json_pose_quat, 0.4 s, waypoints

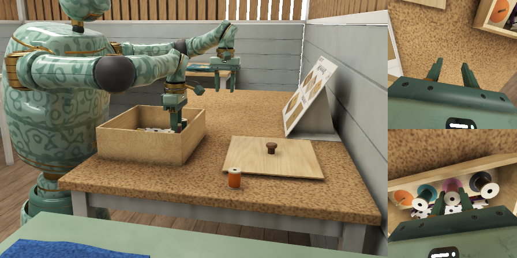R 475 -36 875, 1 0 -100, 1 -100 0, 31. L 582 250 961, 0 0 -100, -100 0 0, 46. Base. Camera 798 -1072 1202, -24 93 -29, 97 25 0
{"right": {"position": [0.475, -0.036, 0.875], "rotation": [0.000, -1.000, -0.003, -0.005], "gripper": 0.031}, "left": {"position": [0.582, 0.250, 0.961], "rotation": [0.002, -0.707, 0.707, 0.001], "gripper": 0.046}, "base": [0.000, 0.000, 0.000]}

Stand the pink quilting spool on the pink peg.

{"right": {"position": [0.474, -0.037, 0.873], "gripper": 0.027}, "left": {"position": [0.582, 0.249, 0.962]}}
